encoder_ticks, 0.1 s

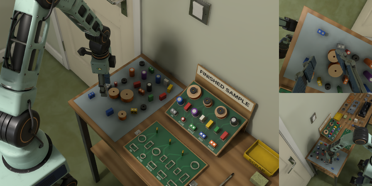R joints -24 35 -4 117 5 28 65, 434 150 87, 0 0 -100, 76 65 0, 59. Torso joints 391. Base. Camera -57 -614 1131, 42 48 -77, 74 -67 -1
1774,2447,1999,3376,2106,2369,2789,59,391,0,0,2048

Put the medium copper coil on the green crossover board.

1749,2481,1949,3321,2170,2397,2927,59,391,0,0,2048
